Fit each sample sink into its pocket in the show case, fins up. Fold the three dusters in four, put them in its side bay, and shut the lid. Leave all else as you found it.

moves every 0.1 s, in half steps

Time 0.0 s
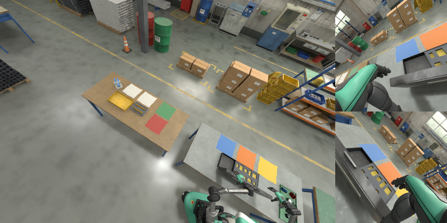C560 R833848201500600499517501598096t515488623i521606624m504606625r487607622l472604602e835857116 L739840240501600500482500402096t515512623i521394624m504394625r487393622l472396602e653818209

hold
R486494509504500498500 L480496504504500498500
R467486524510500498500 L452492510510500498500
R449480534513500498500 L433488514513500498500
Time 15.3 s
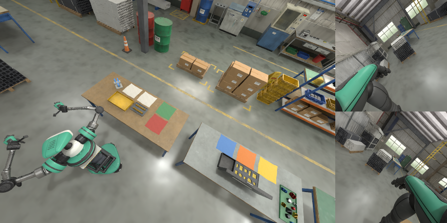C560 R208831427464591521422458547096t515488623i521606624m504606625r487607622l472604602e320831431 L151831331463591522578542454096t515512623i521394624m504394625r487393622l472396602e184835232

B547499500
B546500500
B546500500
B546500500
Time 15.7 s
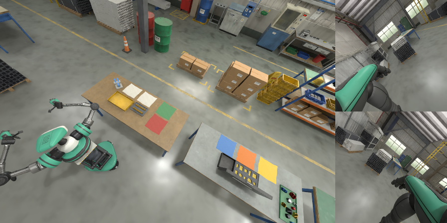C560 R191831438464591521422458547096t515488623i521606624m504606625r487607622l472604602e303831441 L134831342463591522578542454096t515512623i521394624m504394625r487393622l472396602e167835243

B546499500
B546499500
B546499500
B545500500
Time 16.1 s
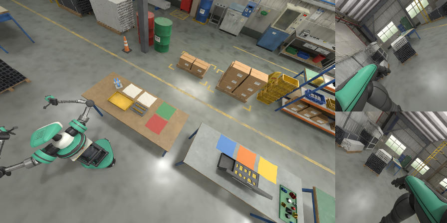C560 R174831449464591521422458547096t515488623i521606624m504606625r487607622l472604602e286831452 L117831352463591522578542454096t515512623i521394624m504394625r487393622l472396602e150835253

B545500500
B544500500
B544499500
B543499500
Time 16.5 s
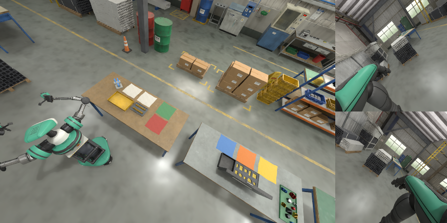C560 R158831458464591521422458547096t515488623i521606624m504606625r487607622l472604602e270831462 L100831362464591522578542454096t515512623i521394624m504394625r487393622l472396602e133835263

B543499500
B542500500
B542500500
B541500500
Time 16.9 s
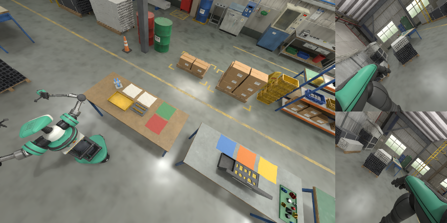C560 R142831468464591521422458547096t515488623i521606624m504606625r487607622l472604602e254831471 L085831372463591522578542454096t515512623i521394624m504394625r487393622l472396602e118835273

B541500500
B540500500
B539499500
B538499500
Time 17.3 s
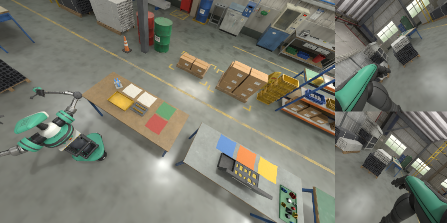C560 R127831477464591521422458547096t515488623i521606624m504606625r487607622l472604602e239831480 L070831381464591522578542454096t515512623i521394624m504394625r487393622l472396602e103835282

B537499500
B537500500
B536500500
B535500500
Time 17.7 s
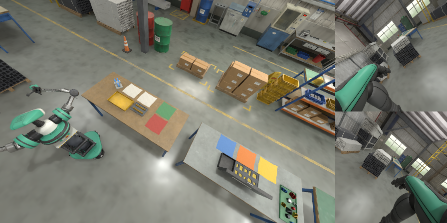C560 R113831486464591521422458547096t515488623i521606624m504606625r487607622l472604602e225831489 L056831389463591522578542454096t515512623i521394624m504394625r487393622l472396602e089835290

B534500500
B533500500
B532499500
B531499501
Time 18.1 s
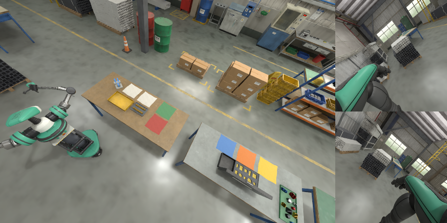C560 R101831493464591521422458547096t515488623i521606624m504606625r487607622l472604602e213831496 L044831396464591522578542454096t515512623i521394624m504394625r487393622l472396602e077835297

B531500500
B530500500
B528500500
B527500500
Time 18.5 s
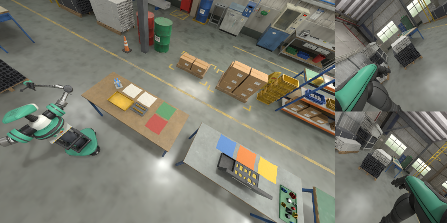C560 R090831500464591521422458546096t515488623i521606624m504606625r487607622l472604602e202831503 L032831403464591522578542454096t515512623i521394624m504394625r487393622l472396602e066835304

B526500500
B525499500
B523499500
B522500500
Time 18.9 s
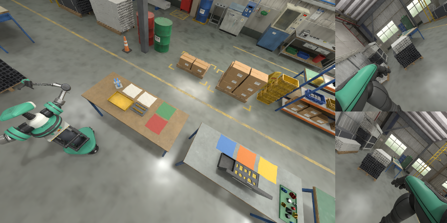C560 R081831505464591521422458547096t515488623i521606624m504606625r487607622l472604602e193831509 L023831409464591522578542454096t515512623i521394624m504394625r487393622l472396602e057835310

B522500500
B521500500
B519500500
B518500500
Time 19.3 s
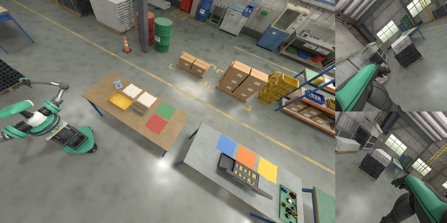C560 R073831510464591521422458546096t515488623i521606624m504606625r487607622l472604602e185831513 L015831413464591522578542454096t515512623i521394624m504394625r487393622l472396602e049835314

B517500500
B515500500
B514500500
B513499500
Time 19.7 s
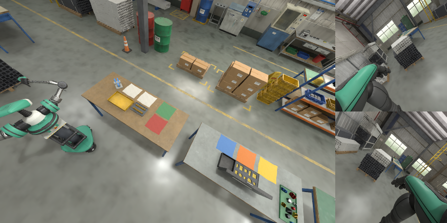C560 R067831513464591521422458546096t515488623i521606624m504606625r487607622l472604602e179831517 L010831417463591522578542454096t515512623i521394624m504394625r487393622l472396602e043835318

B512499500
B510500500
B509500500
B508500500
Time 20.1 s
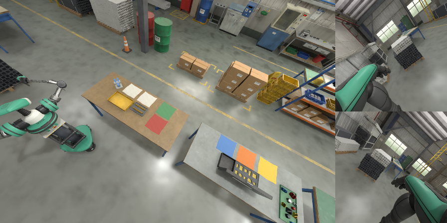C560 R063831516464591521422458547096t515488623i521606624m504606625r487607622l472604602e175831519 L006831419463591522578542454096t515512623i521394624m504394625r487393622l472396602e039835320

B506500500
B505500500
B504500500
hold
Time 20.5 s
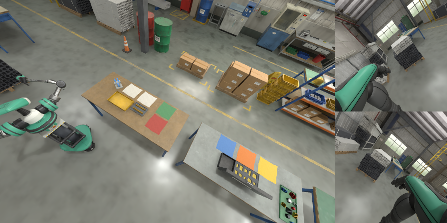C560 R061831517464591521422458546096t515488623i521606624m504606625r487607622l472604602e173831520 L004831420463591522578542454096t515512623i521394624m504394625r487393622l472396602e037835321

B501500500
hold
B502500499
B504500498
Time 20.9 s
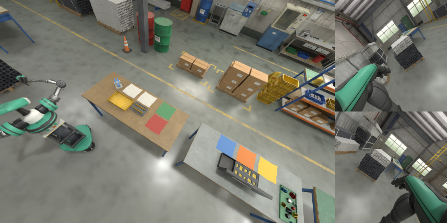C560 R061831517464591521422458547096t515488623i521606624m504606625r487607622l472604602e173831521 L004831421463590522578543454096t515512623i521394624m504394625r487393622l472396602e037835322

B506500497
B507500496
B509500495
B511500494
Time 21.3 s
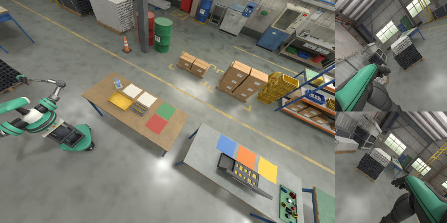C560 R060831520464591522423458547096t515488623i521606624m504606625r487607622l472604602e172831522 L001831424464591522577542453096t515512623i521394624m504394625r487393622l472396602e033835325

B513500492
B514500491
B516500491
B518500490
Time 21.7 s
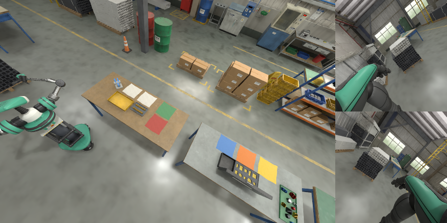C560 R058831525464591523424458549096t515488623i521606624m504606625r487607622l472604602e170831524 L000831430464591523576542451096t515512623i521394624m504394625r487393622l472396602e026835330

B520500489
B521500488
B522499487
B524499486
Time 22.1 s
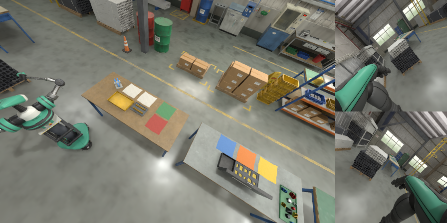C560 R054831532465591524426458552096t515488623i521606624m504606625r487607622l472604602e166831527 L000831440465591524574542448096t515512623i521394624m504394625r487393622l472396602e016835339

B526500485
B527500485
B528500484
B530499483
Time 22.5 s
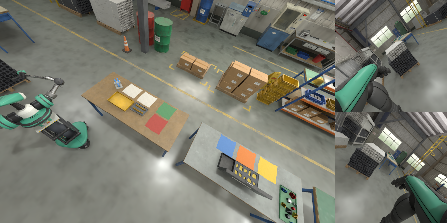C560 R051831542466591526428458555096t515488623i521606624m504606625r487607622l472604602e162831532 L000831453466591526572542445096t515512623i521394624m504394625r487393622l472396602e003835351

B531499482
B533499481
B534500480
B535500480
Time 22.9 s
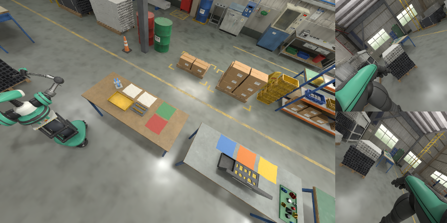C560 R047831554468591527432458559096t515488623i521606624m504606625r487607622l472604602e158831538 L000831469468591528568543441096t515512623i521394624m504394625r487393622l472396602e000835366

B536499480
B537499479
B538499478
B539499477
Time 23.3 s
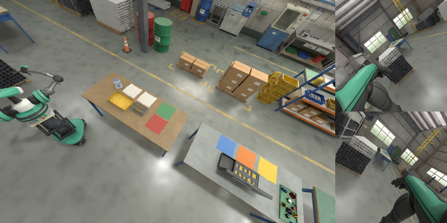C560 R044831568470591529435458564096t515488623i521606624m504606625r487607622l472604602e153831545 L000831488470591530564542436096t515512623i521394624m504394625r487393622l472396602e000835384

B541499477
B541499476
B542499476
B543499475
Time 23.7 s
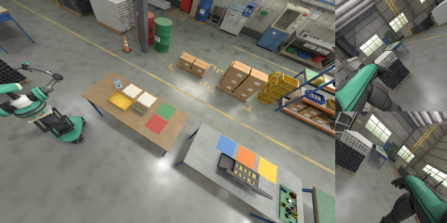C560 R041831584472591531440458568096t515488623i521606624m504606625r487607622l472604602e149831553 L000831510472591532560542432096t515512623i521394624m504394625r487393622l472396602e000835405

B544499475
B544499475
B544499475
B544499474
